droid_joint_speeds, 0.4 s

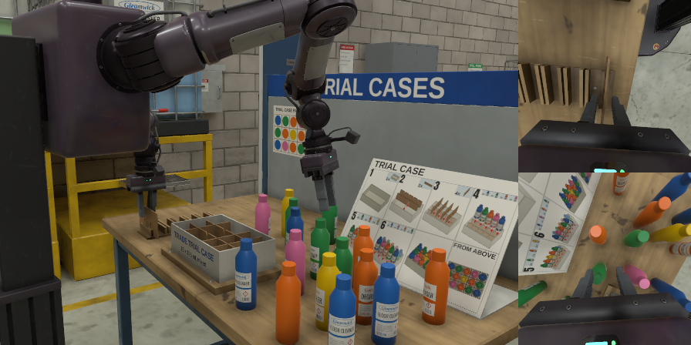R joints 115 42 -132 104 -69 3 37, 487 -282 1017, 7 -20 -98, -94 -34 0, 42. L joints 90 71 -124 117 -59 -15 -146, 345 315 894, 0 0 -100, -99 14 0, 26. Torso joints 835. Base. Camera -332 -934 1290, 66 72 -19, 74 -68 1

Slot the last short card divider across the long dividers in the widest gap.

[0.00, 0.00, 0.00, 0.00, 0.00, 0.00, 0.00, 0.62, 0.00, 0.00, 0.00, 0.00, 0.00, 0.00, 0.00, 1.00, 0.000, 0.000, 0.000, 0.000]
